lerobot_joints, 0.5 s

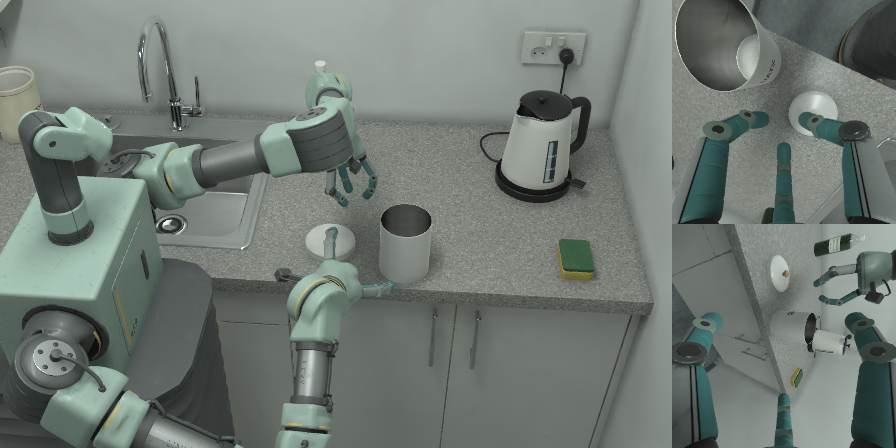R joints 63 13 -58 115 -135 77 -159, 430 161 1108, 11 83 -55, 65 36 67, 142, tips 0 -81 146, 70 41 146, -70 40 147. L joints 112 -8 106 113 58 92 104, 420 447 1066, 20 -7 -98, -59 -81 -6, 40, tips 0 28 147, 24 -14 147, -24 -14 146. Torso joints 427. Camera 530 -903 2174, -8 75 -66, 100 9 -2
{"right_j1.pos": 62.6, "right_j2.pos": 13.2, "right_j3.pos": -58.4, "right_j4.pos": 114.9, "right_j5.pos": -134.8, "right_j6.pos": 77.1, "right_j7.pos": -159.3, "right_grip.pos": 100, "right_thumb_x.pos": 0.0, "right_thumb_y.pos": -80.9, "right_thumb_z.pos": 146.2, "right_index_x.pos": 70.3, "right_index_y.pos": 40.5, "right_index_z.pos": 146.4, "right_middle_x.pos": -70.3, "right_middle_y.pos": 40.4, "right_middle_z.pos": 146.8, "left_j1.pos": 112.1, "left_j2.pos": -7.7, "left_j3.pos": 105.6, "left_j4.pos": 112.9, "left_j5.pos": 57.6, "left_j6.pos": 92.0, "left_j7.pos": 103.6, "left_grip.pos": 28, "left_thumb_x.pos": 0.0, "left_thumb_y.pos": 27.6, "left_thumb_z.pos": 146.6, "left_index_x.pos": 24.4, "left_index_y.pos": -14.0, "left_index_z.pos": 146.6, "left_middle_x.pos": -24.1, "left_middle_y.pos": -13.9, "left_middle_z.pos": 146.1, "t1.pos": 427.1}

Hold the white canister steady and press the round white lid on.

{"right_j1.pos": 75.1, "right_j2.pos": 2.9, "right_j3.pos": -82.0, "right_j4.pos": 102.8, "right_j5.pos": -150.4, "right_j6.pos": 63.4, "right_j7.pos": -151.3, "right_grip.pos": 100, "right_thumb_x.pos": 0.0, "right_thumb_y.pos": -80.9, "right_thumb_z.pos": 146.2, "right_index_x.pos": 70.1, "right_index_y.pos": 40.6, "right_index_z.pos": 146.7, "right_middle_x.pos": -70.2, "right_middle_y.pos": 40.4, "right_middle_z.pos": 146.1, "left_j1.pos": 105.9, "left_j2.pos": -10.0, "left_j3.pos": 105.3, "left_j4.pos": 116.7, "left_j5.pos": 56.4, "left_j6.pos": 85.7, "left_j7.pos": 99.7, "left_grip.pos": 28, "left_thumb_x.pos": 0.0, "left_thumb_y.pos": 27.9, "left_thumb_z.pos": 146.2, "left_index_x.pos": 24.6, "left_index_y.pos": -14.3, "left_index_z.pos": 146.7, "left_middle_x.pos": -24.2, "left_middle_y.pos": -14.0, "left_middle_z.pos": 146.1, "t1.pos": 426.5}
